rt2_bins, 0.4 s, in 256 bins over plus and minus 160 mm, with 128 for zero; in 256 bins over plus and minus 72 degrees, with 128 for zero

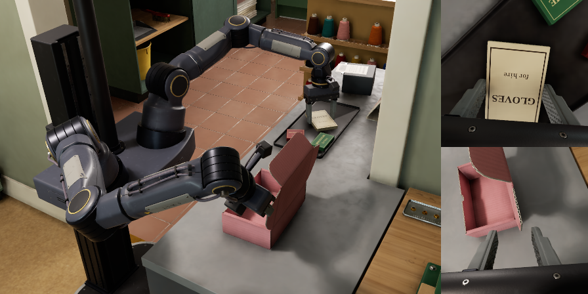R 598 -172 195, -1 61 -79, 98 -15 -12, 45. L 458 525 19, 8 -7 -99, -70 -71 -1, 74. Base. Camera 1002 -901 888, -47 69 -55, 84 54 -4

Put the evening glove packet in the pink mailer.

0 128 128 128 128 128 128 152 128 126 146 128 128 128 100 128 128 128
